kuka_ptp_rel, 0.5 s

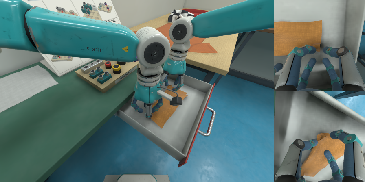R joints 65 26 -82 63 80 -72 -163, 494 -143 725, -9 0 -100, -83 -56 8, 25, tips 0 -15 123, 40 0 123, 0 24 123, -75 0 122. L joints 63 8 -81 76 -114 77 -98, 366 -35 730, -7 -3 -100, -100 -3 7, 26, tips 0 20 123, 20 0 123, 0 -20 123, -19 0 123. Torso joints 445. Base. Head 0 46. Camera 158 0 1039, 70 0 -72, 0 -100 0

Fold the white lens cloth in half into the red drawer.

R: PTP_REL {A1 3.53, A2 6.19, A3 2.52, A4 10.62, A5 1.78, A6 -5.37, A7 4.49}
R: GRIP(25.6)
L: PTP_REL {A1 5.15, A2 3.92, A3 3.86, A4 9.80, A5 4.44, A6 6.36, A7 5.03}
L: GRIP(26.7)
